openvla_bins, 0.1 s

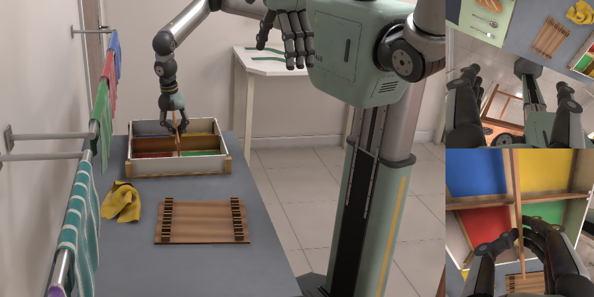R -164 -65 1673, 10 87 49, 98 -17 9, 0, tips 0 -9 143, 23 9 146, 0 9 146, -23 8 146. L 117 -200 979, -2 90 44, -45 -40 80, 126, tips 0 76 145, 23 -74 147, 0 -74 147, -23 -74 147. Base. Camera 800, 3 -90 -44

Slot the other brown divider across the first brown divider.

128 128 128 128 128 128 0 128 128 128 128 128 128 128 128 128 128 128 128 128 128 128 128 128 128 255 128 128 128 128 128 128 128 128 128 128 128 128 128 128 128
